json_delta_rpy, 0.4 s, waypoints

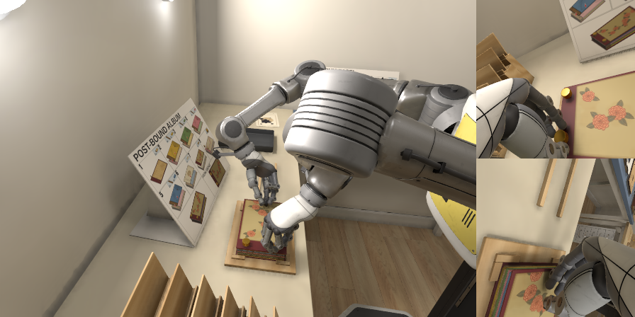R 538 -123 865, -28 72 -64, -69 -61 -39, 8, tips 17 38 135, 25 63 135, 7 63 135, -11 44 71. L 493 34 861, 0 0 -100, -85 -53 0, 15, tips 16 -32 134, 27 -65 136, 6 -62 134, -11 -47 60. Base. Camera 535 551 1411, 11 -85 -52, -99 -15 4

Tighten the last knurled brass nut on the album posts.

{"right": {"position": {"x": -0.7, "y": -0.2, "z": -3.1}, "rotation": {"roll": -0.1, "pitch": 0.0, "yaw": 0.1}, "grip": 0.13, "thumb": {"thumb_x": -0.1, "thumb_y": 0.1, "thumb_z": 0.0}, "index": {"index_x": 2.5, "index_y": 10.1, "index_z": 2.9}, "middle": {"middle_x": 0.0, "middle_y": -0.1, "middle_z": 0.7}, "ring": {"ring_x": 0.0, "ring_y": 0.2, "ring_z": 0.5}}, "left": {"position": {"x": 0.6, "y": -0.5, "z": 1.9}, "rotation": {"roll": -0.1, "pitch": 0.0, "yaw": 0.1}, "grip": 0.24, "thumb": {"thumb_x": -0.4, "thumb_y": 2.9, "thumb_z": 0.2}, "index": {"index_x": -0.5, "index_y": -5.7, "index_z": 0.0}, "middle": {"middle_x": 1.0, "middle_y": -9.1, "middle_z": 1.0}, "ring": {"ring_x": 0.0, "ring_y": 2.0, "ring_z": 8.0}}, "base": {"forward": 0.0, "left": -0.1, "turn_left": 0.0}}
